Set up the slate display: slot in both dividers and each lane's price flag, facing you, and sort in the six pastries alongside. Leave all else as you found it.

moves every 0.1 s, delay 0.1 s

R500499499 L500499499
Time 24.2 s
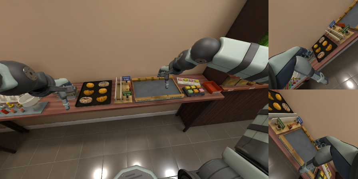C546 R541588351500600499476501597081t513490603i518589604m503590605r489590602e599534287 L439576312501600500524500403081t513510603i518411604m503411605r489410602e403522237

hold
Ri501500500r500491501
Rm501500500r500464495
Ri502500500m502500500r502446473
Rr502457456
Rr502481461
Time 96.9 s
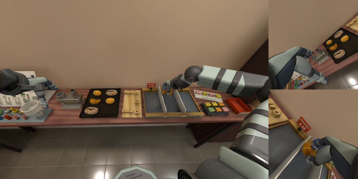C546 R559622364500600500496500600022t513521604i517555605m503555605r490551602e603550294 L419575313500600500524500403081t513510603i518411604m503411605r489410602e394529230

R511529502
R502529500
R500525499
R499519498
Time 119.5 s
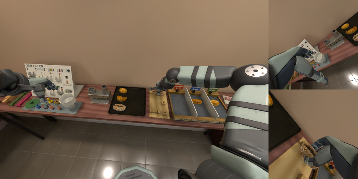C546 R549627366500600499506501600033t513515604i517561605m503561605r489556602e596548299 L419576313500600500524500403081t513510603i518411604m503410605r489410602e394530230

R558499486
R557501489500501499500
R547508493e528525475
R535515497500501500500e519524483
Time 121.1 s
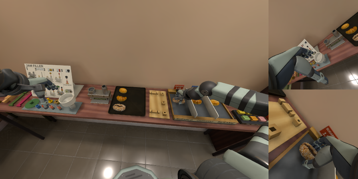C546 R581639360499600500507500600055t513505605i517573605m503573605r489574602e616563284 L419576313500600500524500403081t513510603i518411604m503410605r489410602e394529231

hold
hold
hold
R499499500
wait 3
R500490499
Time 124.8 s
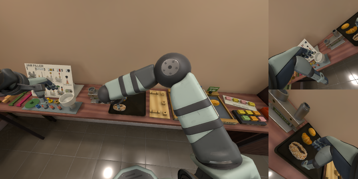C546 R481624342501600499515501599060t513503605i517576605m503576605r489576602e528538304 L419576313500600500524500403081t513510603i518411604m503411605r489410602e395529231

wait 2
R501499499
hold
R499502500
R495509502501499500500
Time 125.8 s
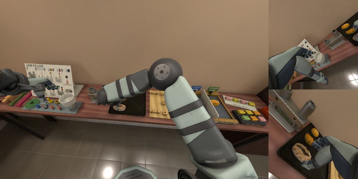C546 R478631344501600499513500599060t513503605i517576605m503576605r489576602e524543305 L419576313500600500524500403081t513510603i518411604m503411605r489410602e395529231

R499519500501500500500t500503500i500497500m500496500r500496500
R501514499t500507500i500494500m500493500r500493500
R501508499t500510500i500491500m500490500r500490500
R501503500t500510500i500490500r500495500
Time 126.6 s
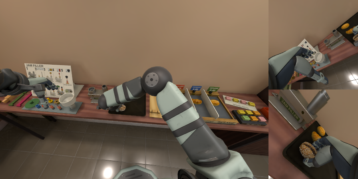C546 R477640345501600500512500599042t513512605i517566606m503566605r489565602e520550306 L419576313500600500524500403081t513510603i518411604m503411605r489410602e395529230

Rt500503500i500498500r500495500
Rt500503500i500498500m500499500r500496500
R501496499m500499500
R501491499t500503500r500498500
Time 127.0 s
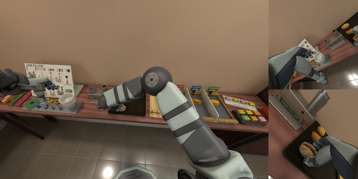C546 R477640345501600500512500599039t513513605i517565606m503565605r489561602e520550306 L419576313500600500524500403081t513510603i518411604m503411605r489410602e395529230

R503483499t500503500i500498500m500499500r500498500
R506476499m500498500
R508474498t500503500i500498500r500498500
R508477498t500504499i500497499m500498500r500497500
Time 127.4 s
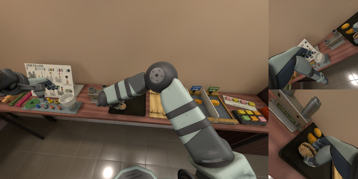C546 R478633344501600500512500599036t513515605i517563606m503564605r489560602e523545305 L419576313500600500524500403081t513510603i518411604m503411605r489410602e395529230

R506484499
R503492500
Rt499502500i500499500
Rt499501500
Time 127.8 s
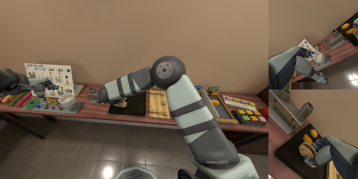C546 R480627344501600500512500599033t513516604i517562605m503562605r489558603e526541304 L419576313500600500524500403081t513510603i518411604m503411605r489410602e395529230

hold
hold
R510500498
R522499498t500501500
R537499499e533494509
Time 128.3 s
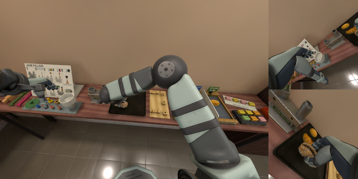C546 R482627344501600500512500599033t513516605i517562605m503562605r489558603e527540304 L419576313500600500524500403081t513510603i518411604m503411605r489410602e395529231

R549499498500499501500
R557499497
R560498497499499500500
R560498497
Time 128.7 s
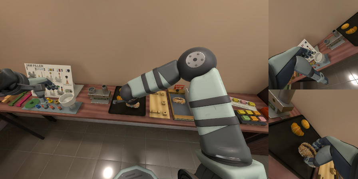C546 R503627344500600500511500599034t513516605i517562605m503562605r489557603e544537307 L419576313500600500524500403081t513510603i518411604m503410605r489410602e395529230

R559499497500499500500
R560499497e561503492
R560499498e564508487
R561499498e566511480
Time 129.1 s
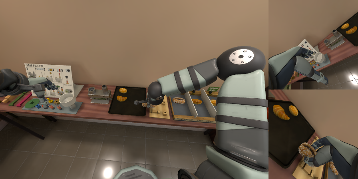C546 R529627343500600500510500600034t513516605i517562605m503562605r489557603e570535305 L419576313500600500524500403081t513510603i518411604m503411605r489410602e395530230

R561499498e566516473
R560498497500499499500e566524467
R560499497e564531460
R561499497
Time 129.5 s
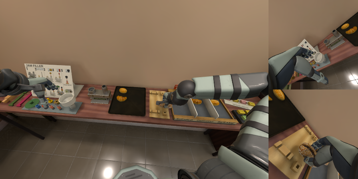C546 R554627342500600499508501600034t513516605i517562605m503562605r489557603e599542294 L419576313500600500524500403081t513510603i518411604m503411605r489410602e394530230

R559501497
R548508497e538563462
R534516497500499499500e523562474
R520522497
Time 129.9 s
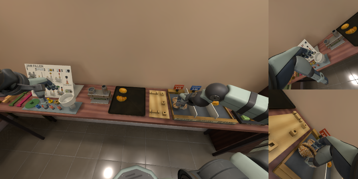C546 R577630342499600499507501600034t513516605i517562605m503562605r489557603e622571273 L419576313500600500524500403081t513510603i518411604m503410605r489410602e394530231

R509522498
R502517499
R500512499
R499506499t500498500i500503500m500503500r500503500
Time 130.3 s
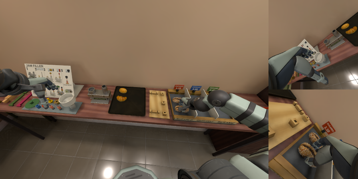C546 R580638342500600499507501600034t513516605i517562605m503562605r489557603e624576270 L419576313500600500524500403081t513510603i518411604m503410605r489410602e394529231

Rt500493500i500508500m500508500r500511500
Rt500490500i500511500m500511500r501511500
Rr501511500
Rr500508499
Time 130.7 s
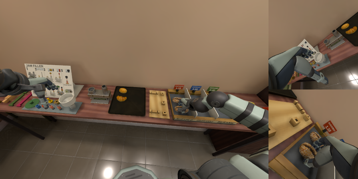C546 R580639342500600499507501600050t513508605i517570605m503571605r489567603e624577271 L419576313500600500524500403081t513510603i518411604m503411605r489410602e394529231

hold
hold
Rr500501500
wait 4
R499499498
R498499498
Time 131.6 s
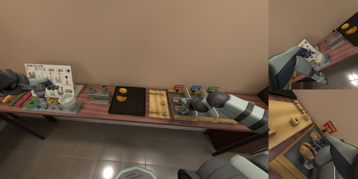C546 R580639342500600499507501600055t513505605i517573605m503573605r489574602e624576271 L419576313500600500524500403081t513510603i518411604m503411605r489410602e394529231

hold
hold
hold
R500490499
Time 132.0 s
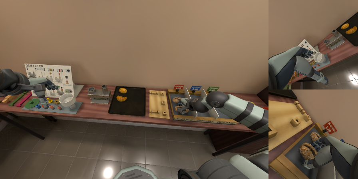C546 R579639342500600499507501600055t513505605i517573605m503573605r489574602e624576271 L419576313500600500524500403081t513510603i518411604m503411605r489410602e394529231

R500478500
R496466500
R490462501t500501500m500499500r500499500
R471470506500501500500
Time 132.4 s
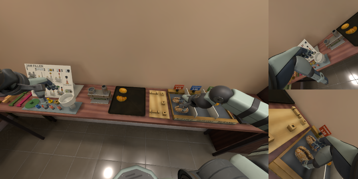C546 R578629342500600500507500600055t513505605i517573605m503573605r489574602e623573272 L419576313500600500524500403081t513510603i518411604m503411605r489410602e394529231

R452485510 L499500499
R441495511500501500500
R438499511500501501500
R438501511500501501500
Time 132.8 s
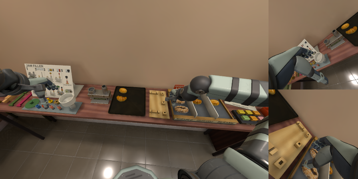C546 R559623346501600499509501600054t513506605i517573605m503573605r489573602e610549286 L419576313500600500524500403081t513510603i518411604m503411605r489410602e394529231

R438501511500502501500
R439501511e435488533
R439500511501501500500e437495527
R440500511501501500500
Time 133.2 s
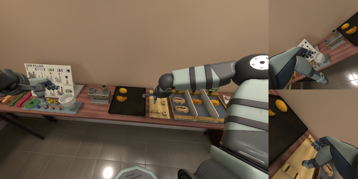C546 R529623351501600499512501599054t513506605i517573605m503573605r489573602e575538305 L419576313500600500524500403081t513510603i518411604m503410605r489410602e394529230

R440500511500502500500
R440500512
R441500512501501500500
R443500511501502500500
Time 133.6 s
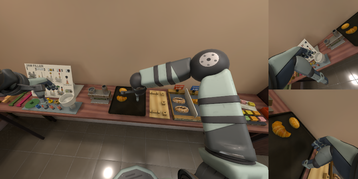C546 R506624356501600499514501599054t513506605i517573605m503573605r489573602e555539309 L419576313500600500524500403081t513510603i518411604m503410605r489410602e395529230

R446501510
R458500508
R472499506
R488499503
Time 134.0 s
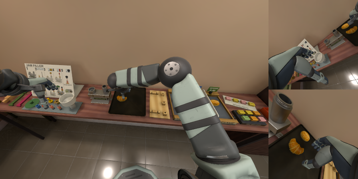C546 R486624360501600499516501599054t513506605i517573605m503573605r489573602e533544308 L419576313500600500524500403081t513510603i518411604m503411605r489410602e395529230

R498500500500501501500
hold
R501499499
R500500500
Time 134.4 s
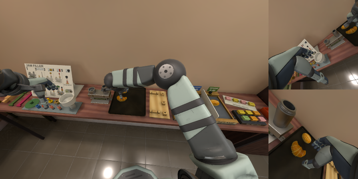C546 R483624360501600499517501599054t513506605i517573605m503573605r489573602e529545308 L419576313500600500524500403081t513510603i518411604m503410605r489410602e395529230

R497505502
R493513504
R490519505501500500500
R489523506
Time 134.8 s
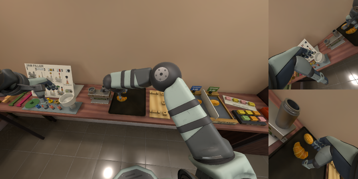C546 R481628362501600499517501599054t513506605i517573605m503573605r489573602e527548308 L419576313500600500524500403081t513510603i518411604m503411605r489410602e395529230

R492524504
R497522501t500501500i500498500m500498500r500498500
R501516499t500505500i500494500m500495500r500494500
R502511499t500508500i500491500m500492500r500491500
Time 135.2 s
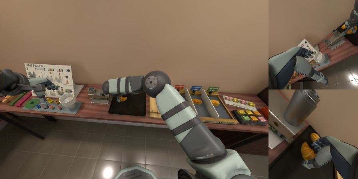C546 R478638363501600500517500599053t513506605i517572605m503572605r489572602e522555308 L419576313500600500524500403081t513510603i518411604m503410605r489410602e395529230

R501506499t500511500i500489500m500490500r500490500
Rt500510500i500495500m500495500r500495500
Rt500503500i500495500m500495500r500495500
Rt500503500m500496500
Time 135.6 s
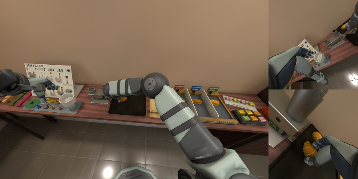C546 R478641363501600500517500599033t513517605i517562605m503563605r489563602e521558309 L419576313500600500524500403081t513510603i518411604m503411605r489410602e395529230

Rt500502499i500498500m500499500r500494500
Rt500504499i500499500m500499500r500494500
Ri500498500
R502498500
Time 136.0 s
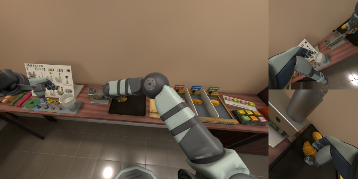C546 R478641363501600500517500599029t513518604i517560605m503560605r489557602e521558309 L419576313500600500524500403081t513510603i518411604m503411605r489410602e395529230

R502493500e503500501
R502487499t500502500m500499500
R504480499
R507474498r500498500
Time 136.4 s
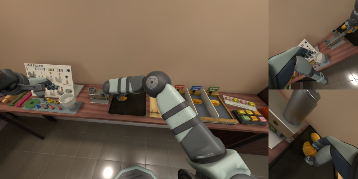C546 R478637363501600500517500599027t513519604i517559605m503559605r489556602e522556309 L419576313500600500524500403081t513510603i518411604m503411605r489410602e395529230

R508474498t500503500i500498500m500499500
R507480498
R505489499r500498500
Rm500499500
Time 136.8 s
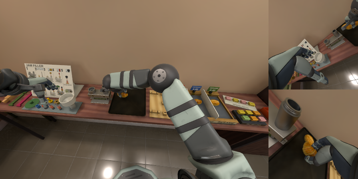C546 R481627363501600500517500599026t513520604i517558605m503559605r489554602e526549308 L419576313500600500524500403081t513510603i518411604m503411605r489410602e395529230

Rr500498500
Rm500499500
R501499499
Rt499501500
hold
R502499499r500499500
Rm500499500
hold
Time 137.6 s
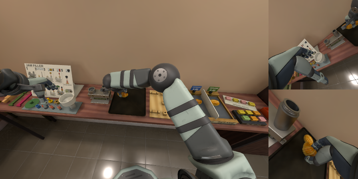C546 R481627363501600500517500599025t513520605i517558605m503558605r489553603e526548308 L419576313500600500524500403081t513510603i518411604m503411605r489410602e395529230

Ri500499500r500498499
hold
R506499498
R515498496t500502500i500499500
R529496494500499500500
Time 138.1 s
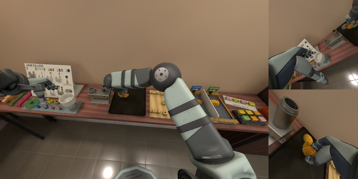C546 R483627362501600500517500599025t513520605i517557606m503557605r489552602e527548308 L419576313500600500524500403081t513510603i518411604m503410605r489410602e395529230

R544495492
R555495490500499501500i500498500m500499500
R559495488500499501500e558488502
R559494488t500502500e559491498
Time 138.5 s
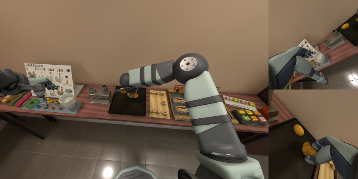C546 R502625359500600500515500599024t513520605i517557606m503557605r489552602e544542310 L419576313500600500524500403081t513510603i518411604m503410605r489410602e395529230

R560494488500499500500m500499500r500498500
R560494488500498500500t500503500
R560494488i500498500m500499500
R560494488t500503499
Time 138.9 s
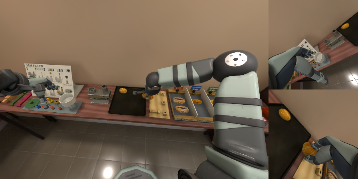C546 R527623355500600500513500599022t513521605i517556606m503556606r489551602e570538307 L419576313500600500524500403081t513510603i518411604m503411605r489410602e394530230

R560494488499499499500m500498499r500498500e561509473
R560494488t500503499i500498499e562516468
R561494488500499500500
R561496488501499500500m500499500
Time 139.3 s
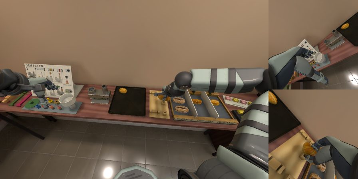C546 R553621350500600500511500599020t513522604i517555606m503555605r489550602e596541296 L419576313500600500524500403081t513510603i518411604m503411605r489410602e394530230

R561498488500499499500
R560499488e544559458
R560499488500499500500e535575459
R559500488500498500500e521572465
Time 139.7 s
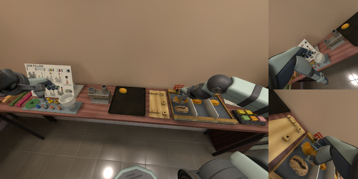C546 R578620346499600500509500600020t513522604i517555605m503554605r489549602e619561277 L419576313500600500524500403081t513510603i518411604m503411605r489410602e394530231

R557501488e510553468
R556504486e506533468
R548508488499500498500e504518473
R536515492e503510477
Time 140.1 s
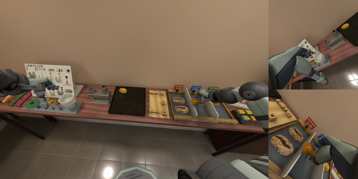C546 R602622341498600500507500600019t513522604i517555605m503554605r489549602e626585262 L419576313500600500524500403081t513510603i518411604m503411605r489410602e394529231

R519524496500499499500e501507483
R507529498e500507488
R501528499
R499523499
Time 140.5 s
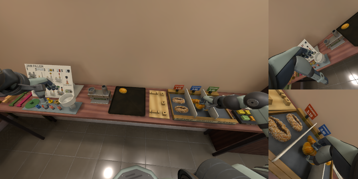C546 R610633340499600500506500600019t513522604i517555605m503554605r489549602e626589254 L419576313500600500524500403081t513510603i518411604m503411605r489410602e394530231

R499516499
R499510499t499501500i501500500m500501500r500501500
Rt499495501i500506501m500507501r500508501
R499500499t499489500i500513500m500513500r501514500
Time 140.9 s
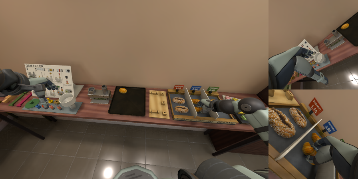C546 R610639340499600500506500600020t513522605i518555605m503555605r489550603e626591252 L419576313500600500524500403081t513510603i518411604m503411605r489410602e394530231

Rt500487500i500514500m500514500r501516500
hold
Rm500505500r500509499
hold
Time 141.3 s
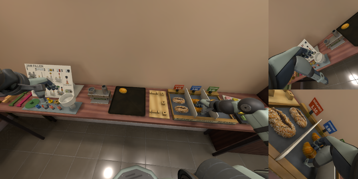C546 R610639340499600500506500600047t513509605i518569606m503569605r490567603e626591252 L419576313500600500524500403081t513510603i518411604m503410605r489410602e394530231

hold
Rr500501500
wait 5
R498499499
hold
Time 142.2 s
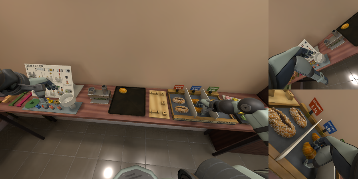C546 R609639340499600500506500600050t513508605i518570606m503570605r490571602e626591252 L419576313500600500524500403081t513510603i518411604m503411605r489410602e394530231

hold
hold
R500489500
R499478500
R498467500
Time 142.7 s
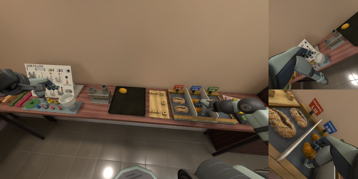C546 R609638340499600500506500600050t513508605i518570606m503570605r490571602e626591252 L419576313500600500524500403081t513510603i518411604m503411605r489410602e394530231

R495461501e502483511
R480464506
R463475513500501500500
R450485519
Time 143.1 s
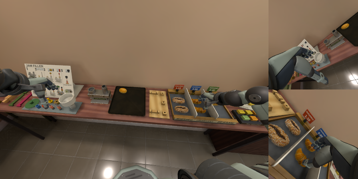C546 R606623341499600500506500600050t513508605i518570606m503570605r490571602e626584258 L419576313500600500524500403081t513510603i518411604m503411605r489410602e394530231

R445496520500502500500
R443500519
R443501519500501501500t500498500i500502500m500502500r500502500
R442501519501501501500t500496500i500505500m500504500r500504500
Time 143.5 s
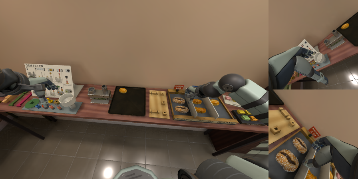C546 R584620349500600499509500600050t513508605i518570606m503570605r490571602e622571275 L419576313500600500524500403081t513510603i518411604m503410605r489410602e394529231

R442502518501502501500i500504500
R442502518
R442501518500501500500e450474543
R442501518500501500500e446476538
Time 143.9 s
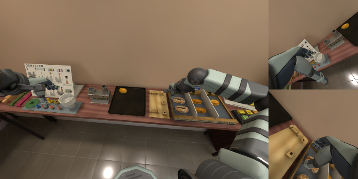C546 R559621358500600500511500599057t513505605i518574606m503574605r490575602e607559295 L419576313500600500524500403081t513510603i518411604m503410605r489410602e394529231

R443501518500502500500
R443502517
R443502517501501500500
R443502518501501500500
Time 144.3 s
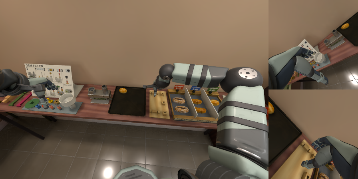C546 R534622366500600499514501599057t513504605i518574606m503574605r490575602e583551309 L419576313500600500524500403081t513510603i518411604m503410605r489410602e394529230

R443502518500502500500
R443501518
R444501518501501500500
R446502517501501500500
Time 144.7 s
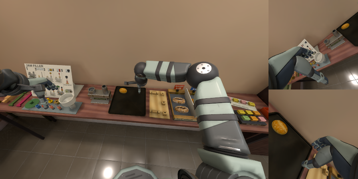C546 R506623374501600499516501599057t513504605i518574606m503574605r490575602e549553315 L419576313500600500524500403081t513510603i518411604m503410605r489410602e395529230

R450502516500501500500
R461500513500501500500
R474499509501501500500
R488499504
